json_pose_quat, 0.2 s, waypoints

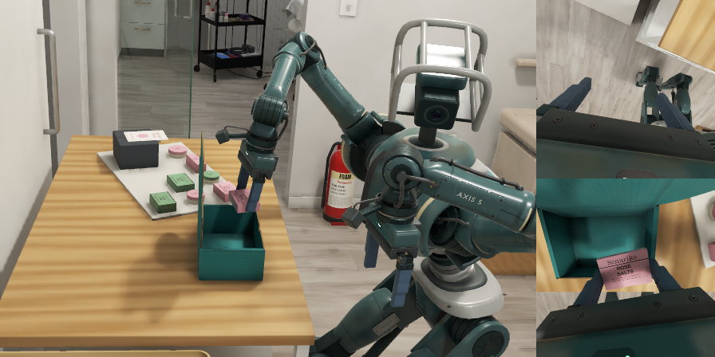R 427 -39 982, 18 0 -98, 8 -100 1, 74. L 281 394 1032, 0 0 -100, 0 -100 0, 110. Base. Camera 749 1290 1639, -25 -88 -40, -97 23 8
{"right": {"position": [0.427, -0.039, 0.982], "rotation": [0.004, 0.995, 0.039, 0.089], "gripper": 0.074}, "left": {"position": [0.281, 0.394, 1.032], "rotation": [0.000, -1.000, 0.000, 0.000], "gripper": 0.110}, "base": [0.000, 0.000, 0.000]}

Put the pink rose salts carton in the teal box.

{"right": {"position": [0.437, -0.022, 0.970], "rotation": [0.005, 0.994, -0.048, 0.100], "gripper": 0.072}}
